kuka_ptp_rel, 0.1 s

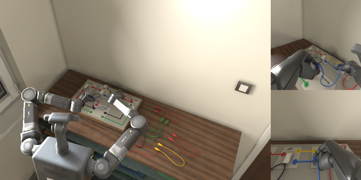R joints 116 26 -108 85 61 -52 114, 690 -54 910, 25 51 -83, 89 -46 -1, 0, tips 9 36 124, 16 56 125, 7 45 63, -10 43 56, -22 42 51. L joints 121 30 -95 120 52 -90 153, 552 48 995, 53 -46 -71, -68 -74 -2, 0, tips 15 -37 124, 16 -60 125, 7 -45 63, -10 -43 56, -22 -42 51. Torso joints 168. Base. Camera -485 -560 2364, 65 19 -74, 29 -96 2

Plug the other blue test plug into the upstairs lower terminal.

R: PTP_REL {A1 -0.15, A2 -0.54, A3 0.72, A4 -2.07, A5 4.12, A6 -0.73, A7 -3.32}
R: GRIP(0.1)
R: SET_thumb({thumb_x -1.0, thumb_y -4.2, thumb_z 3.0})
R: SET_index({index_x -1.8, index_y 4.2, index_z 3.7})
